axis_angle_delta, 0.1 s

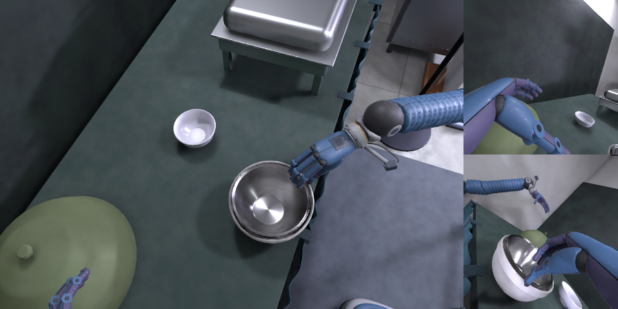R 606 -283 930, 36 43 -83, 56 61 56, 32, tips 15 16 145, 23 63 142, 6 64 142, -10 65 138. L 839 124 1108, 7 -86 -50, -94 11 -31, 116, tips 15 27 139, 23 -111 142, 6 -111 142, -11 -111 137. Camera 611 72 1702, 23 -41 -88, -92 -38 -6

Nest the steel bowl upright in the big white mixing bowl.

right position: 0.0 0.0 0.1; gripper: 3.0; thumb: 0.0 0.3 0.0; index: 0.0 0.0 0.0; middle: 0.0 0.0 0.0
left position: 0.0 0.0 0.0; rotation: -0.72 -0.69 0.07 0.1
